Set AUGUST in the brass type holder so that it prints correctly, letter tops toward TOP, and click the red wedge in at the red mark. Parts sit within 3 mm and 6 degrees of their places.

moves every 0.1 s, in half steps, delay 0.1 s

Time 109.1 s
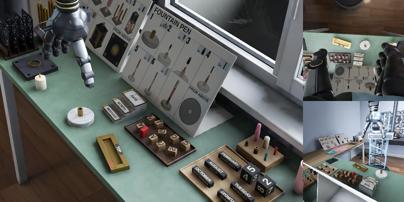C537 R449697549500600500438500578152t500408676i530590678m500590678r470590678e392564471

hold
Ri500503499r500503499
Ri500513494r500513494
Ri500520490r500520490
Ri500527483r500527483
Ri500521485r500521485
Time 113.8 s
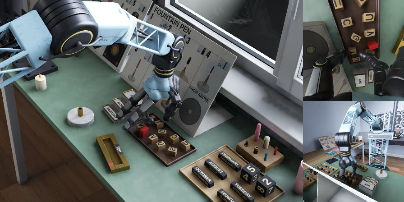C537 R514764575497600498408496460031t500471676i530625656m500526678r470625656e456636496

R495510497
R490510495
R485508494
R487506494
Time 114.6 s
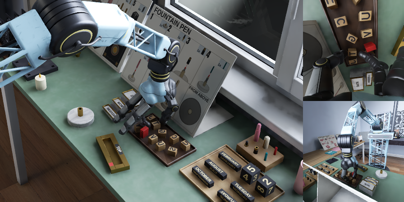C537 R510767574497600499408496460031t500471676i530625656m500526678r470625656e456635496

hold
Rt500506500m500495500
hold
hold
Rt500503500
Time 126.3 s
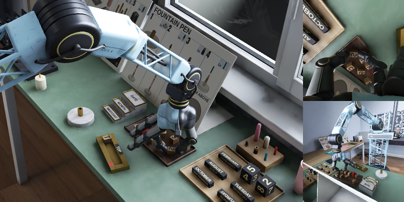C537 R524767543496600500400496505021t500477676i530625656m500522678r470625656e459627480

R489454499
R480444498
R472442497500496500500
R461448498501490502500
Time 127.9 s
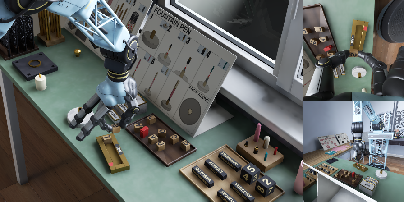C537 R478751547497600498411496454021t500477676i530625656m500521678r470625656e442600478

R487542498e504516524
R496526499e504512513
R499512498e505506503
Re503502501
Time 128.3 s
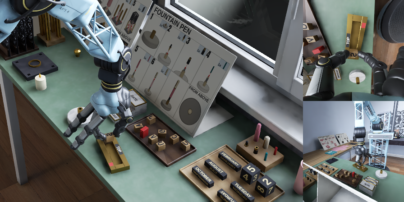C537 R475759547496600498411496454021t500477676i530625656m500521678r470625656e443603481

hold
hold
hold
R500502500
R502506499
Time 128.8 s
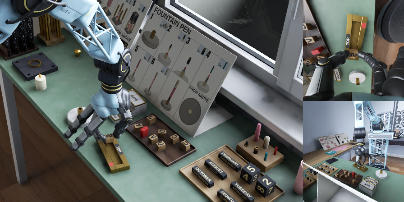C537 R475759547496600498411496454021t500477676i530625656m500521678r470625656e443603481

R502512499
R502516499500498500500
R500516500
R500516500
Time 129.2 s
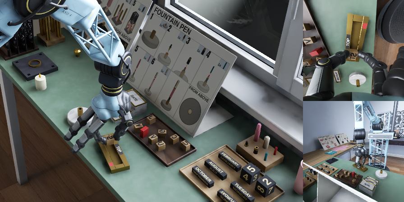C537 R476762547496600498412496453021t500477676i530625656m500521678r470625656e445605482

R500514500
R500512500
R499508503
Rt500500501m500499500
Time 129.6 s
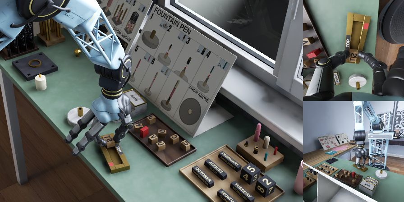C537 R476765547496600498412496453021t500477675i530625656m500522678r470625656e445606483

R498504507m500497501
R498502507m500496500
R496500508m500493499
Rt500501500m500491498
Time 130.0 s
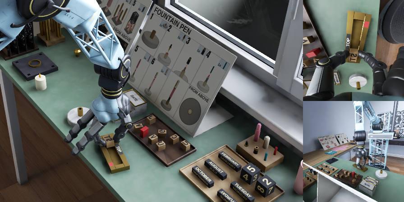C537 R475765548496600498412496453023t500476676i530625656m500523679r470625656e445606484

R499502503500500500500t500502499m500490496
Rt500503498m500490495
Rt500504498
Rt500505497m500490496
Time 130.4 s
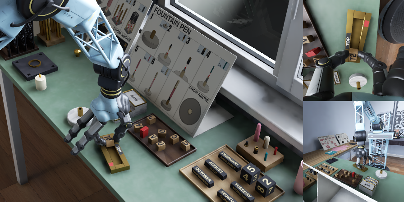C537 R475765549497600498412496453022t500476676i530625656m500521678r470625656e445606484

Rt500507497
Rt500503499m500495499
Rt500500501m500499500
Rt500499501m500501500
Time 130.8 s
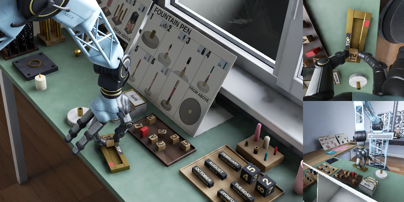C537 R475765549496600498412496453022t500476676i530625656m500522678r470625656e445606484

Rt500498500
R500500500t500498500m500500499
Rt500497500m500500499
R500492500t500495500m500503499
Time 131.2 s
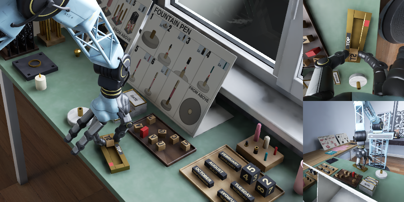C537 R475765549496600498412496453025t500474676i530625656m500523678r470625656e445606484

R502480499t500495500m500503500
R511460501t500497500
R528440501t500499500
R557428500t500501500
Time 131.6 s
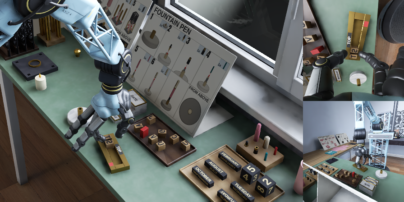C537 R477758549497600498412496453032t500470676i530625656m500526677r470625656e444603481

R590430498500498500500
R612448495
R625470495500498500500
R618494495500498500500
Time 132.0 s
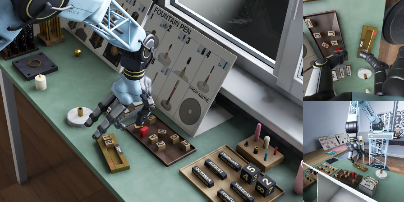C537 R498746548497600498412496452031t500471676i530625656m500526677r470625656e448605475

R598520497
R571542500
R545556502
R524554503
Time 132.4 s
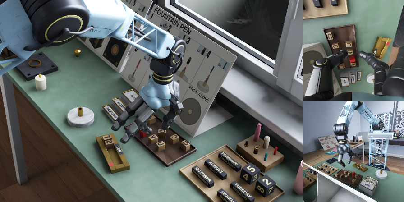C537 R514753548496600498413495451031t500471676i530625656m500526677r470625656e456618476

R509542501
R503524501
R500510500
hold
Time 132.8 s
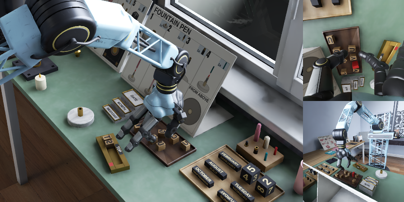C537 R515759548496600498413496451031t500471676i530625656m500526677r470625656e458622477

hold
hold
R498506501500498500500
R498514501500494500500
R501522502
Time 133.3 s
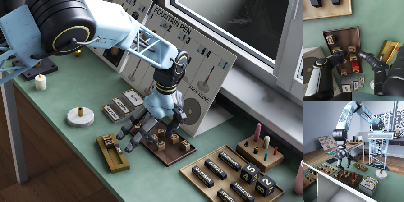C537 R515760548497600498413496451031t500471676i530625656m500526677r470625656e458622477

R501526502500496500500
R500526500
R500522500
R500516500
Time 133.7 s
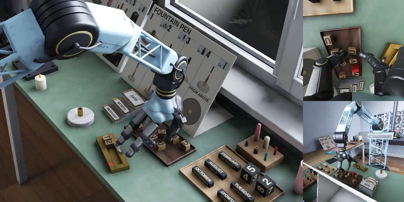C537 R515765548497600498414496448031t500471676i530625656m500526677r470625656e459626478

R500510500
hold
hold
hold
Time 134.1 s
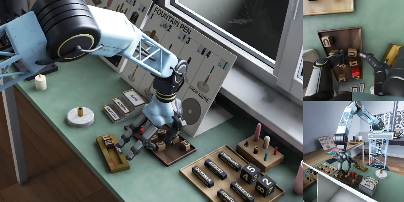C537 R515766548497600498414496449031t500471676i530625656m500526677r470625656e460626478

Rt500506500m500495501
hold
hold
hold
Rt500504500m500496499
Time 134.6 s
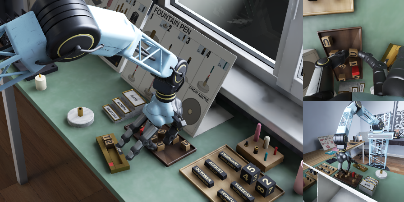C537 R515766548497600498414496449023t500476676i530625656m500523679r470625656e460626478

Rt500505499m500494498
Rt500506499m500492497
Rt500506499m500491497
Rt500506498m500490496
Rm500489496
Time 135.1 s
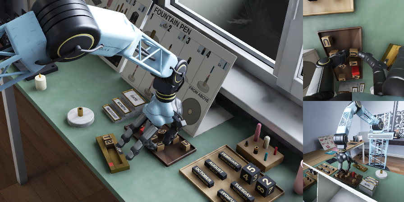C537 R515766548497600498414496449021t500477676i530625656m500522678r470625656e460626478

hold
hold
R498486501
R494470500
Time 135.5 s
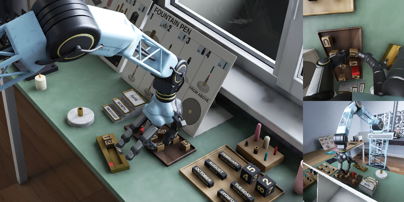C537 R515766548497600498414496449021t500477676i530625656m500522678r470625656e459626478

R481448500
R464436499
R438430497500506500500
R413438491500510500500
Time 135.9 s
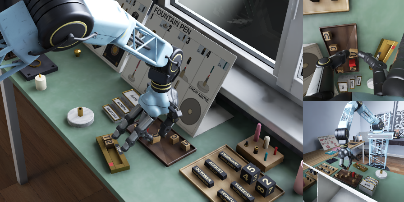C537 R508754548497600498414497450021t500477676i530625656m500522678r470625656e454615476

R393452481498514501500
R386468474499514503500
R398494477499514503500
R416520481501510502500
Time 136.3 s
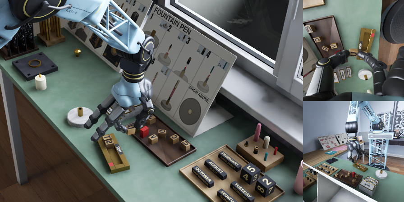C537 R487747544497600499409497458021t500477676i530625656m500522678r470625656e443599474

R440544490499506503500
R463556495
R483548499
R493534498
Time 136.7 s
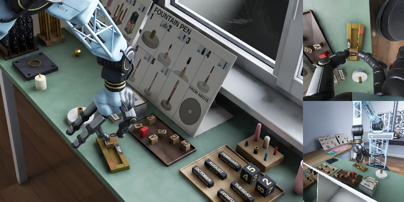C537 R478757543496600498408496461021t500477676i530625656m500522678r470625656e443601477

R497514499
hold
hold
R500500500
hold
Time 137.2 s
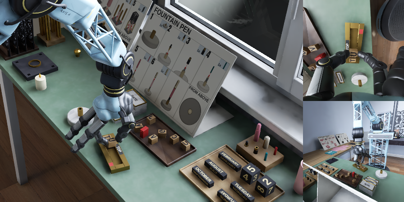C537 R477759543496600498408496461021t500477676i530625656m500522678r470625656e444602478

hold
R500502500
R500506500502498499500
R500512500
R499516498500498500500
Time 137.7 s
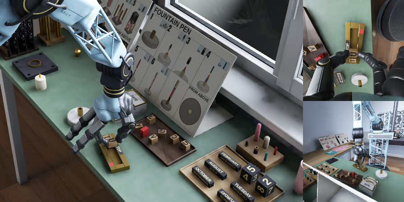C537 R478760543496600499408496460021t500477676i530625656m500522678r470625656e444602478

R500516500
R500516500
R502514499
R500512500
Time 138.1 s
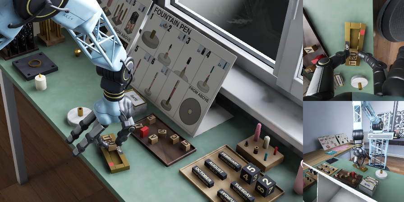C537 R478763543496600498409496459021t500477676i530625656m500522678r470625656e446605479

R499508503
R497504505
R498502507
R497500509
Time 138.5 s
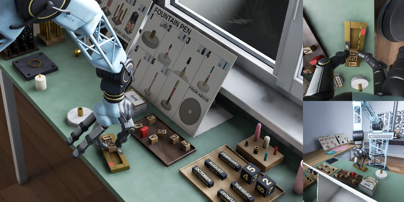C537 R477765543496600498409496459021t500477676i530625656m500522678r470625656e446605480

R496500508
R496498508
hold
hold
